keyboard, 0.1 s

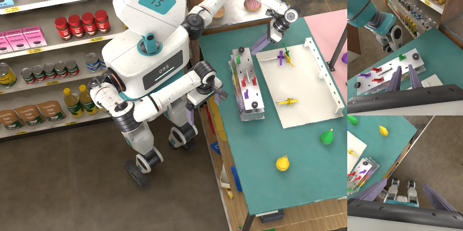R 42 1361 808, 0 100 0, -76 0 -64, 128. L 304 1559 1266, -58 81 -10, 14 22 96, 25. Base. Camera 1728, -5 86 50, 100 6 0

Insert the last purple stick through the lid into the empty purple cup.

L> d11 f4 w3 k4 e6 l3
